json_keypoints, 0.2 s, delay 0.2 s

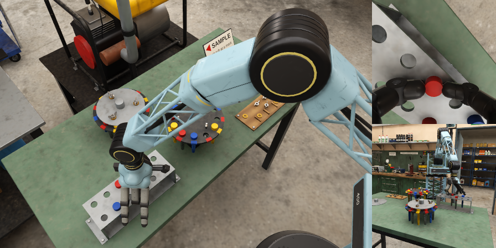R 785 48 116, 0 0 -100, -27 96 0, 21, tips 0 -24 156, 30 120 161, 0 21 158, -30 119 161. Base. Camera 499 382 1036, 21 -56 -80, -94 -35 0
{"arm": {"points": [785.2, 47.9, 236.5, 790.6, 28.0, 116.5, 779.3, 67.6, 116.5], "thumb": [0.0, -23.9, 156.3], "index": [30.3, 119.6, 161.3], "middle": [0.0, 20.6, 158.3], "ring": [-30.3, 119.4, 161.2]}, "base": [0.0, 0.0, 0.000]}

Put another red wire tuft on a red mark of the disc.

{"arm": {"points": [785.4, 47.4, 246.4, 788.8, 35.0, 126.4, 781.8, 59.6, 126.4], "thumb": [0.0, -16.0, 153.9], "index": [30.3, 107.4, 170.2], "middle": [0.0, 9.8, 154.4], "ring": [-30.3, 106.8, 169.5]}}
